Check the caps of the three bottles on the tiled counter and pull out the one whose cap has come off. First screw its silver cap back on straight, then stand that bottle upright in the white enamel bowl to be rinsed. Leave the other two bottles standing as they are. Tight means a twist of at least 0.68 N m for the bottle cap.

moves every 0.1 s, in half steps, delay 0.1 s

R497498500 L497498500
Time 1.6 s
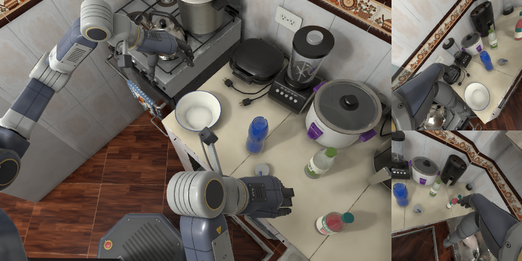C564 R517652282498600507599501511096t515488623i521606624m504606625r487607622l472604602e506636207 L466653370505600497405503468096t515512623i521394624m504394625r487393622l472396602e378651371

hold
Ri501500500r500489501l500498501
Ri502500500m501500500r500458494l502476507
Rm502500500r502437467l506446496
Rm502500500r503449447l507439468
Ri501500500r502476456l505461455
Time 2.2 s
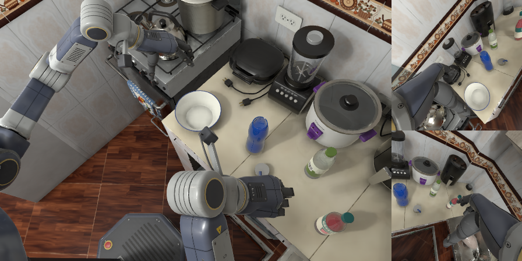C564 R517652282498600507599501511096t515488623i523605624m505606625r488551603l476563606e506636207 L466653370505600497405503468096t515512623i521394624m504394625r487393622l472396602e378651371

Rl501489465
Rr500500496l500501483
Rr500500498 L497500497
R505516506500496500500r500501496l501500497e498498491 L507514496495496494500
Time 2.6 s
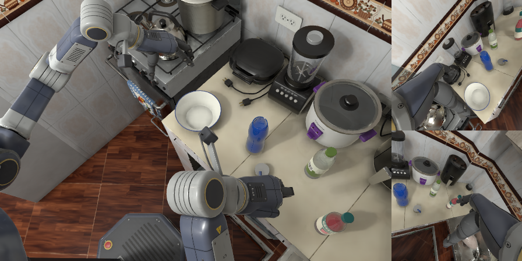C564 R517652283498600507599501511096t515488623i524605624m506606625r490539570l478539562e506636207 L466653370505600497405503468096t515512623i521394624m504394625r487393622l472396602e378651371

R518542519499492498500r500500498e496492485 L523536494484488487500
R528562528499488498500r500500498e496494488 L536556491476480481500
R535574536499486498500r500500499e502514499 L545566489473478476500
R539580538499486498500e506532511 L547572488470476473500
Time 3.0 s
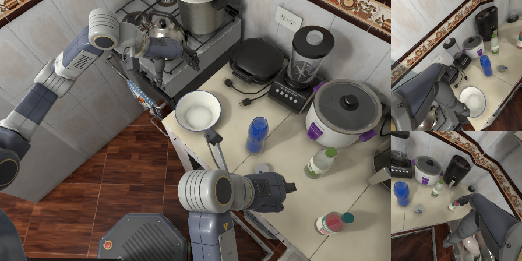C564 R522663287498600505598501518096t515488623i524605624m506606625r490540567l479539560e506636205 L473662368517597485410509457096t515512623i521394624m504394625r487393622l472396602e378664369

R539582541499484498500e508548516 L547574488470476473500
R537582539499484498500e508562522 L547574485470476473500e498548481
R537584539497484497500e505558525 L549574484470476473500e500584456
R537584539497484497500e503548526 L545574486469474471500e509600436
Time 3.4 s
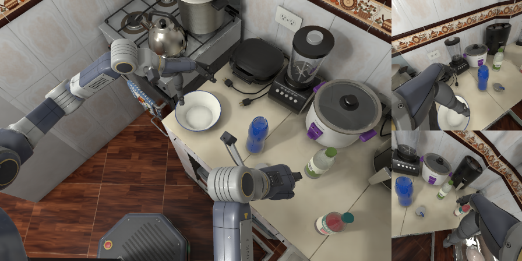C564 R531681296498600503595501530096t515488623i524605624m506606625r490540567l479539560e507647209 L486678364540586469422514438096t515512623i521394624m504394625r487393622l472396602e377682362

R539582541499484498500e502542527 L547576485470474473500e503584438
R539584541500484497500e500542528 L548576486470474473500e503568441
R537584539499484496500e499540534 L550576485470474473500
R535578536497484497500e498538535 L549576484470476473500
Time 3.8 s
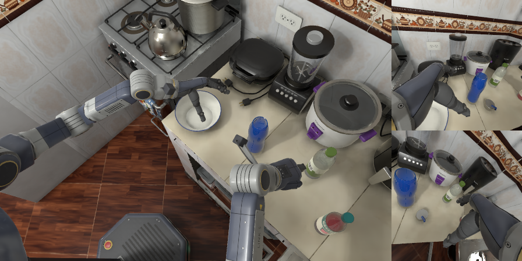C564 R540700305499600501591501542096t515488623i524605624m506606625r490540567l479539560e507656216 L498695361563567460439511421096t515512623i521394624m504394625r487393622l472396602e378698348

R532568533499486498500e498532535 L549576484470476473500
R521546522 L545572486471476474500
R505518509502496499500 L540564486475478476500
R498502501 L525542490485484484500
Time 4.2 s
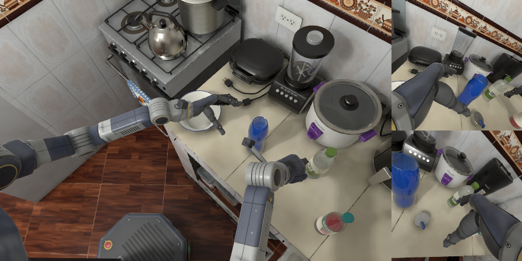C564 R546713311499600500587501549096t515488623i524605624m506606625r490540567l479539560e507660220 L510710358581543461455503411096t515512623i521394624m504394625r487393622l472396602e382707334

L508516494492492494500
hold
L497498503500500500500
hold
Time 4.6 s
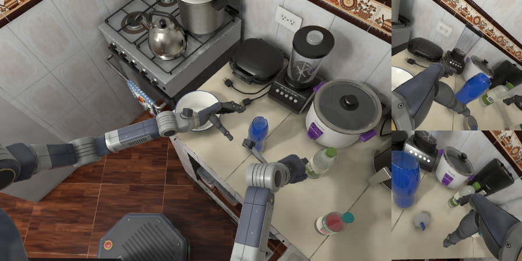C564 R546713311500600500587500550096t515488623i524605624m506606625r490540567l479539560e507661220 L512714356585537463460500408096t515512623i521394624m504394625r487393622l472396602e383708332

hold
hold
hold
hold
R494496499 L496496498
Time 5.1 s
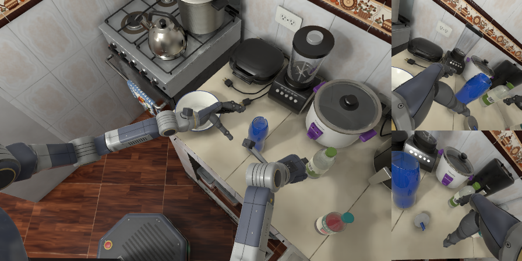C564 R546713311500600500587500550096t515488623i524605624m506606625r490540567l479539560e507661220 L512714357585537463460500408096t515512623i521394624m504394625r487393622l472396602e383708332

hold
R497496500
hold
L497498500
L502502499t500496501i500504501m500505500r500505500l500503502
L521518491
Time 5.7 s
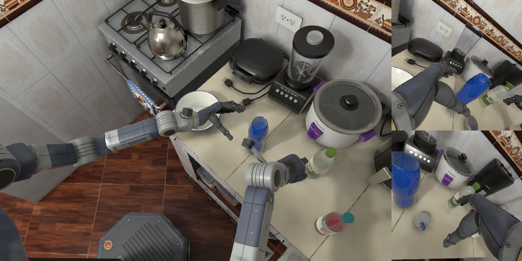C564 R546713311500600500587500550096t515488623i524605624m506606625r490540567l479539560e507660220 L512714356585537463460500408096t515512623i521394624m504394625r487393622l472396602e383708332

L540532483i500506501m500505500r500505500l500503502
L552536478t500493500i500506500m500505500r500505500l500504502
L558532476t500494500i500505500m500505500r500505500
L558522473t500494500i500504500m500505500r500505500l500503501
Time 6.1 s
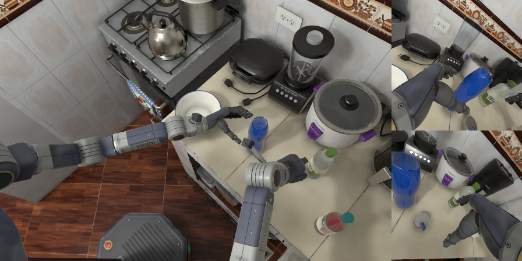C564 R546713312500600500587500550096t515488623i524605624m506606625r490540567l479539560e507660220 L522721353585537463460500408088t515505624i521403626m504401625r488401622l472401605e393705329

L554516474t500495500i500505500m500505500r500505500
L545510479t500494500i500505500m500505500r500505500
L533506483t500494500i500504500m500505500r500505500l501506503
L515502490t500494500i500505500m500505500r500505500l501514504
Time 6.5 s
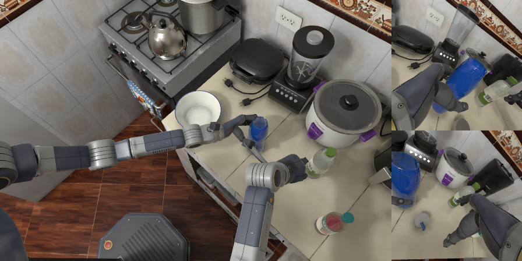C564 R546713311500600500587500550096t515488623i524605624m506606625r490540567l479539560e507660220 L534725348585537463460500408075t515498624i521409625m504407625r488407622l472403606e405699324

L500500497t500494500i500505500m500505500r500505500
Lt500495500i500505500m500505500r500505500
Lt500495500i500505500m500505500r500505500l500504500
Lt500495500i500505500m500505500r500505500l500503500
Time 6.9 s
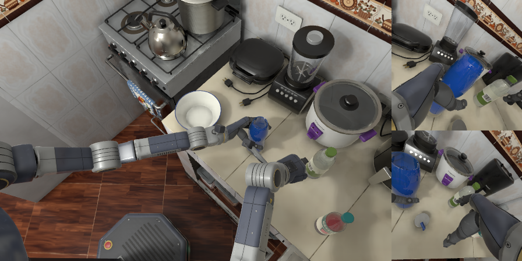C564 R546713311500600500587500550096t515488623i524605624m506606625r490540567l479539560e507660220 L535725347585537463460500408062t515491624i521414625m504413625r488413622l473417610e406699323

R497498500 Lt500495500i500505500m500505500r500505500l500503500
Lt500496500i500505500m500505500r500505500l500498500
Lt500496500i500505500m500505500r500505500
Lt500496500i500505500m500505500r500505500
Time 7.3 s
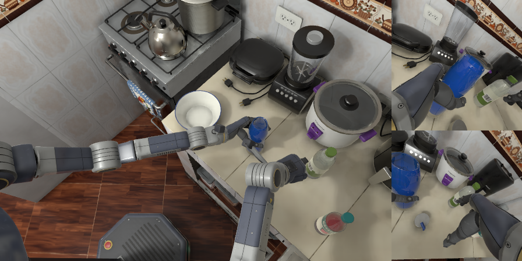C564 R546713311500600500587500550096t515488623i524605624m506606625r490540567l479539560e507660220 L535725347585537463460500408051t515486624i521421625m504420625r488419622l473418610e406699323

Lt500496500i500505500m500505500r500505500l500499500
Lt500501500i500505500m500505500r499500500l500499500
Li500499500m500505500r500499500
Lm500505500l500499500
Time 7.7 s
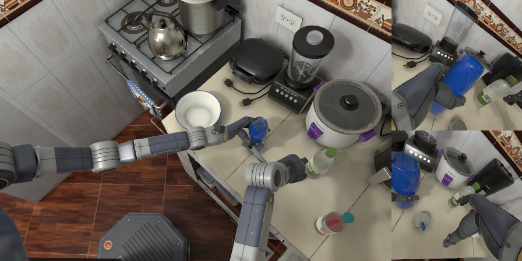C564 R546713311500600500587500550096t515488623i524605624m506606625r490540567l479539560e507660220 L535725347585537463460500408045t515485624i521425626m504426625r487422622l473416610e406699323

Lm500505500
Lt500498500i500501500m499500500l500499500
Lt501481497i500511498m500504498r500502500
Lt503465491i500519496m500508497r500504499l500501500
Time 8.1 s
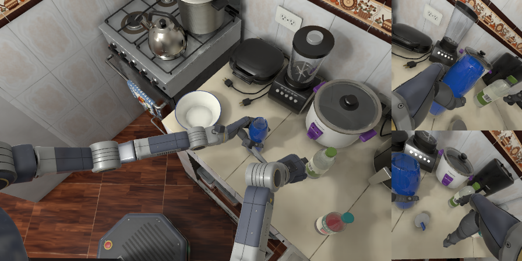C564 R546713311500600500587500550096t515488623i524605624m506606625r490540567l479539560e507660220 L535725347585537463460500408044t515485624i521424625m504428626r488421622l473414609e406699323

Lt504458486i500522494m501512496r500506499
Rt500505501i500492501m500495500 L494492499t503462487m500513496r500507499
L487470500500504500500t503463487i499521495m500514495l500501500
R496498501m500495500 L479454499502510499500r500507499
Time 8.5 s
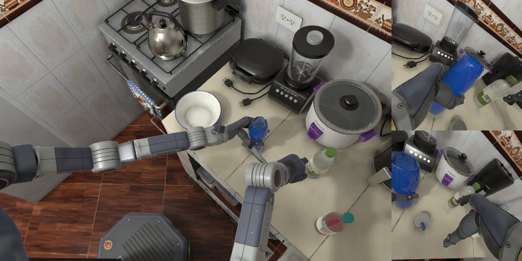C564 R546713311500600500587500550096t515490624i524600625m506604625r490540567l479539560e507660220 L535724347585537463460500409034t515478623i521429624m504429625r488423621l473416610e404699325

R493502504t500505500m500495500 L468466495502514499500l500501500
R491508505t500505501i500498500m500498500 L462486492500518500500
R491510505t500514502i500493501m500494500r500500498l500500498 L462494492500520500500
R492510506t500501500i501500500m500498500r500500499l500500499 L462494492500520500500
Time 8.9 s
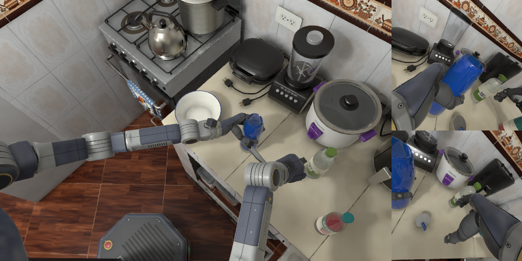C564 R545714312500600500587500550086t515497625i524596625m506599625r490540567l479539560e507661221 L528718346580537453450501414034t515478623i521429624m503430625r487423621l473417610e395697339

R491510508i500502500l500500501 L460498492500520500500
R489508506l500500501 L462496492499518498500
R491508505 L463498496500516500500
R491510505 L462498498501514502500
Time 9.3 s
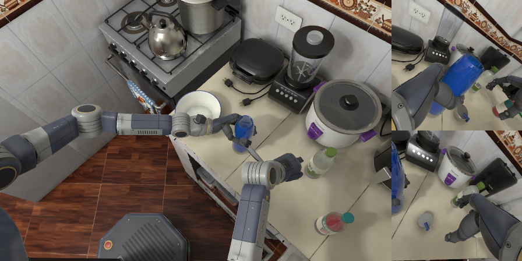C564 R544717314500600500587500550084t515497624i524597626m506597625r490540566l479539560e506663222 L521718343573536442438501422034t515478623i521429624m503430625r487423621l473417610e391681357

R492510506 L463498499501514502500
R492510506 L465498495498516501500
R491510505 L467496494500516500500
R488514507 L457496491500522500500e501448514
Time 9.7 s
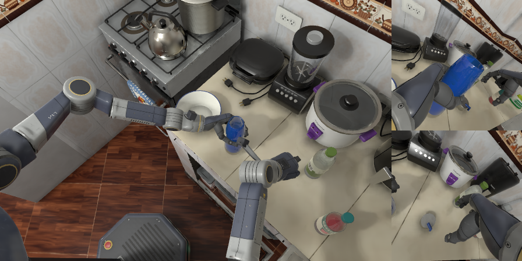C564 R543719315500600500587500550085t515497624i524597626m506597625r490540566l478539560e506664223 L513719343566537435430500429034t515478623i521429624m503430625r487423621l473417610e392665364

R481528518 L432496486500536500500
R475540526e494514531 L408498485501546502500e494438518
R473544527 L399500484501550502500e481464515
R475540523 L404500483500550500500e476486512
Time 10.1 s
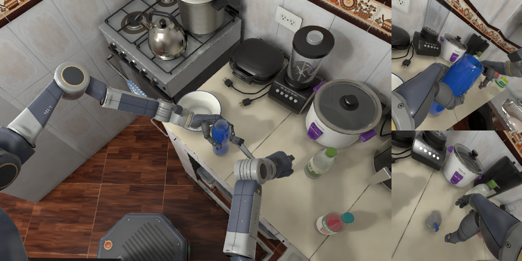C564 R539727320500600500587500550085t515497624i524597626m506597625r490540566l478539560e505667228 L497719340546537419413500451034t515478623i521429624m503430625r487423621l473417610e388654368

R476536522 L418498485500544500500e476502509
R483528517 L439498488501532502500e487506506
R489512506 L470498491500516500500e496506501
hold
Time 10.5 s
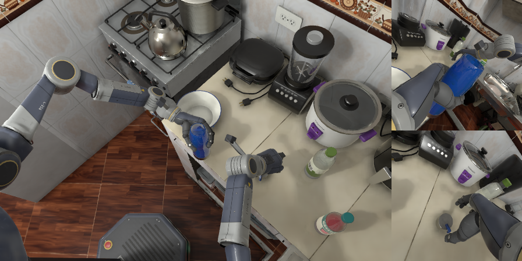C564 R534734324500600500587500550085t515497624i524597626m506597625r490540566l478539560e503670232 L480719337522537410403499476034t515478623i521429624m503430625r487423621l473417610e383653370

R500498497 L500498497
hold
hold
hold
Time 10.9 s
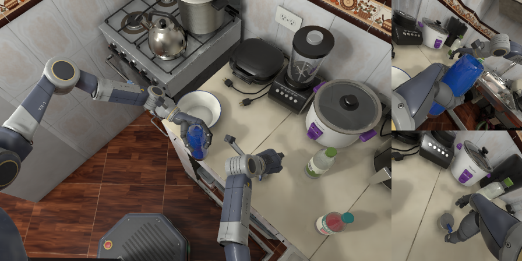C564 R535734324500600500587500550085t515497624i524597626m506597625r490540566l478539560e503670232 L480719337521537410403499477034t515478623i521429624m503430625r487423621l473417610e384654370

L500498497
Lt503464488m501514495r501507499l500501500
hold
hold
R499534498t500505500i500496500m500495500
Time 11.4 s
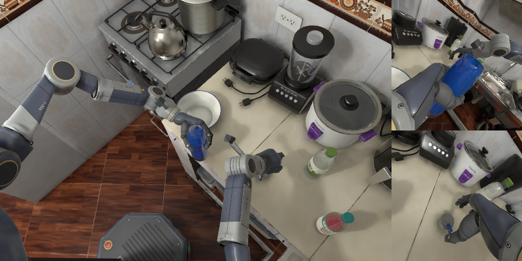C564 R535734324500600500587500550085t515497624i524597626m506597625r490540566l478539560e503670232 L480719337521537410403500477034t515478623i521429624m504430625r488424621l473418610e384654369

R499568498
R497574500t500505500i500496500m500495500
R497562500t500505500i500496500m500495500e487524516
R497536497t500505500i500496500m500495500
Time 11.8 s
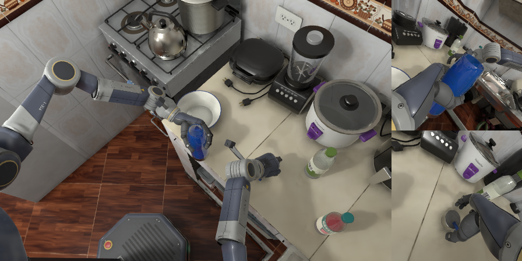C564 R535748324500600500587500550075t515502624i524592626m506591625r490540566l478539560e500677235 L480719337521537410403500477034t515478623i521429624m504430625r488424621l473418610e384654369

Rt500505500i500496500m500495500 L497498500
Rt500505500i500496500m500495500
Rt500504500i500496500m500495500
R497498500t500504500i500496500m500495500
